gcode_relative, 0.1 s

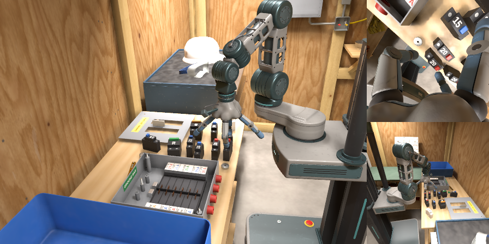R 352 82 104, -4 1 -100, -9 -100 0, 63, tips 0 -43 157, 123 0 139, 0 39 156, -122 0 139. Base. Camera 331 1069 704, 17 -87 -47, -99 -16 -6

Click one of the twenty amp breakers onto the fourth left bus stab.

G91 G1 X-0.1 Y-8.1 Z-0.9 A0.0 B0.6 C-1.3 S58.6
M100 (middle) 0.0 -1.8 0.1
